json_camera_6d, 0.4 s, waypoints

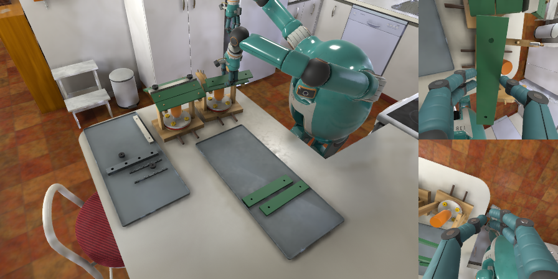R 117 -553 1388, 0 72 69, 60 -55 57, 3, tips 0 -11 145, 12 10 147, -12 10 146. L 76 -276 1185, -15 43 89, -37 -86 35, 39, tips 0 28 145, 12 -27 146, -12 -28 146. Base. Camera 874, 0 -72 -69
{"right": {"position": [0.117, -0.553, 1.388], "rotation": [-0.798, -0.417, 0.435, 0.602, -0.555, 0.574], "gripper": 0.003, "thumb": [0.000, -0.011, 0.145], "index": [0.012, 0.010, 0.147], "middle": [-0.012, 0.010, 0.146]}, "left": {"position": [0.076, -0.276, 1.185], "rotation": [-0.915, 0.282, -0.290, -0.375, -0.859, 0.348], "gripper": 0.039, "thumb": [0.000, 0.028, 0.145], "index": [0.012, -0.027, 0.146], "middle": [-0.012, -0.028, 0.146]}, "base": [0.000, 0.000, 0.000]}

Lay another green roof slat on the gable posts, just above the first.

{"right": {"position": [0.117, -0.553, 1.387], "rotation": [-0.802, -0.416, 0.429, 0.597, -0.551, 0.583], "gripper": 0.004, "thumb": [0.000, -0.011, 0.145], "index": [0.012, 0.010, 0.147], "middle": [-0.012, 0.010, 0.146]}, "left": {"position": [0.054, -0.315, 1.224], "rotation": [-0.920, 0.269, -0.286, -0.356, -0.879, 0.316], "gripper": 0.025, "thumb": [0.000, 0.021, 0.143], "index": [0.012, -0.022, 0.145], "middle": [-0.012, -0.022, 0.145]}, "base": [0.000, 0.000, 0.000]}
